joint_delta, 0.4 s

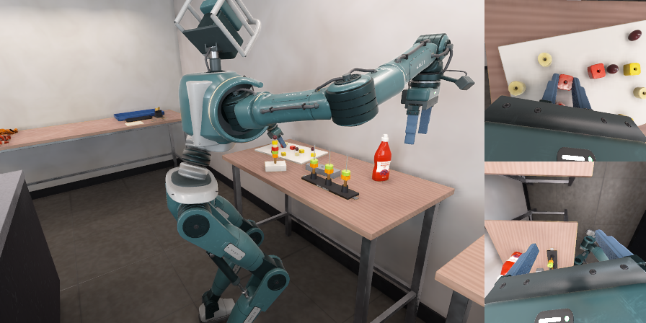R joints 108 64 -91 86 97 -106 83, 468 -408 306, 0 0 -100, -87 -50 0, 110. L joints 67 79 -95 88 -102 33 14, 490 501 29, 50 -1 -86, -3 -100 0, 26. Torso joints 309. Base. Camera -161 -979 518, 24 91 -34, 96 -28 -6

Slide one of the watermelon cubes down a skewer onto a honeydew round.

L510511509522490521513499 B500500500
